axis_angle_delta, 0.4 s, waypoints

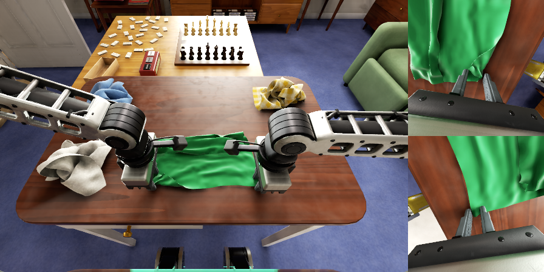R 293 -138 813, 0 0 -100, 100 0 0, 19. L 300 130 815, 0 0 -100, -100 0 0, 34. Base. Head 0 54. Camera 113 0 1260, 58 0 -81, 0 -100 0

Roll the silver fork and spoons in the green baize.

right position: -0.1 0.0 -0.1; gripper: 1.3
left position: -0.7 0.0 0.0; rotation: -0.07 0.63 0.77 0.1; gripper: 2.8
base: 0.0 0.0 0.0
